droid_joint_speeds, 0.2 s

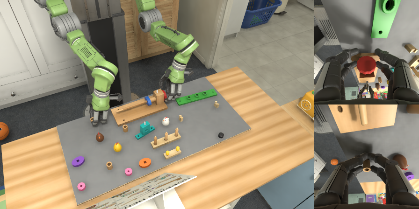R joints -12 -28 78 41 24 -117 56, 443 -188 39, -3 -27 -96, 99 -10 0, 0, tips 18 -3 146, 18 8 146, -18 16 146, -18 -16 146. L joints 4 -17 41 81 65 -128 -136, 451 143 52, 5 -32 -95, 100 -3 7, 36, tips 18 26 147, 18 -26 146, -18 -30 147, -18 30 147. Torso joints 759. Base. Camera 1131 -249 869, -59 30 -75, 43 90 2

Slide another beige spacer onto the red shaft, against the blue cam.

[0.52, -0.29, 0.26, 0.22, 0.83, 0.10, -0.57, 1.00, 0.000, 0.005, 0.002, 0.000, -0.005, -0.002, 0.000, -0.008, -0.003, 0.000, 0.008, -0.003, 0.00, 0.01, 0.00, -0.01, 0.00, 0.00, 0.00, 0.71, 0.000, 0.000, 0.000, 0.000, 0.000, 0.000, 0.000, 0.000, 0.000, 0.000, 0.000, 0.000, 0.000, 0.000, 0.000, 0.00]
